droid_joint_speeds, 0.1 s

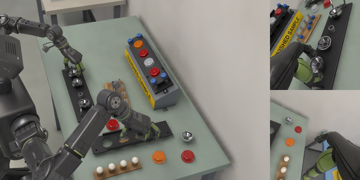R joints 14 114 20 104 -84 90 -133, 371 -455 252, 0 0 -100, 87 -50 0, 96, tips 15 -12 123, 23 106 124, 6 106 125, -10 40 68, -21 38 62. L joints 106 72 -95 125 103 -58 -3, 386 191 48, -2 -2 -100, -55 83 -1, 46, tips 15 -15 124, 24 -77 125, 7 -77 125, -10 -43 56, -22 -41 51. Torso joints 301. Base. Camera -95 -1113 1261, 40 60 -70, 86 -51 5

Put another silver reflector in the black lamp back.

[0.00, 0.00, 0.00, 0.00, 0.00, 0.00, 0.00, 0.00, 0.000, 0.000, 0.000, 0.000, 0.000, 0.000, 0.000, 0.000, 0.000, 0.000, 0.000, 0.000, 0.000, 0.000, 0.000, 0.02, -0.02, 0.02, 0.00, 0.02, -0.02, 0.02, 0.49, -0.002, 0.038, 0.000, 0.000, -0.031, 0.000, 0.000, -0.027, 0.002, 0.000, 0.000, 0.000, 0.000, 0.000, 0.000, 0.000, 0.000, 0.000, 0.00]
